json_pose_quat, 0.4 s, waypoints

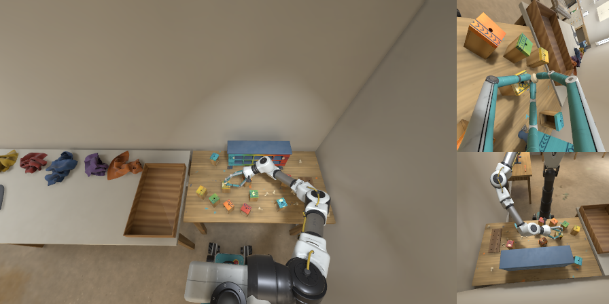R 526 49 932, -22 80 -55, 76 50 42, 13, tips 0 -12 198, 13 7 199, -10 7 199. Base. Camera 47 -2 2040, 54 4 -84, 8 -100 0
{"arm": {"position": [0.526, 0.049, 0.932], "rotation": [0.290, -0.333, -0.815, -0.375], "gripper": 0.013, "thumb": [0.000, -0.012, 0.198], "index": [0.013, 0.007, 0.199], "middle": [-0.010, 0.007, 0.199]}, "base": [0.000, 0.000, 0.000]}

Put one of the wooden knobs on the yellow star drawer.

{"arm": {"position": [0.526, 0.050, 0.928], "rotation": [0.288, -0.333, -0.815, -0.376], "gripper": 0.000, "thumb": [0.000, -0.007, 0.197], "index": [0.002, 0.001, 0.195], "middle": [-0.003, 0.004, 0.197]}}
